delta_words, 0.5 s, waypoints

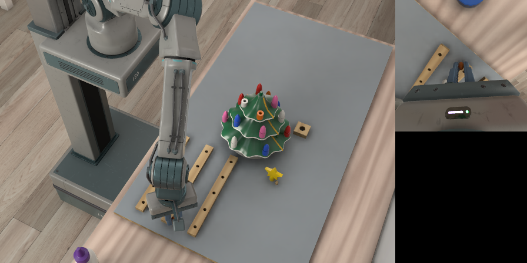R -58 1117 535, 0 100 0, -95 0 -31, 13. Base. Camera 1155, 0 81 58, 100 0 0

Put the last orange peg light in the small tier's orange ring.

R right 106 up 110 away 110 tipaway 0 close 4 B500500500
